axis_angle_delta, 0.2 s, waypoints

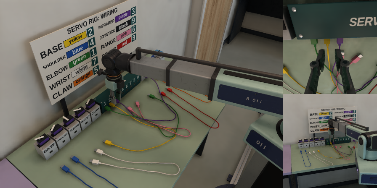R 377 -660 874, 0 0 -100, -95 -32 0, 23. Base. Camera 752 72 1608, -44 -62 -65, -82 58 1

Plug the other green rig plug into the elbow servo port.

position: -6.2 0.5 0.0; rotation: 0.44 -0.24 0.86 0.8
base: 0.0 0.0 0.0
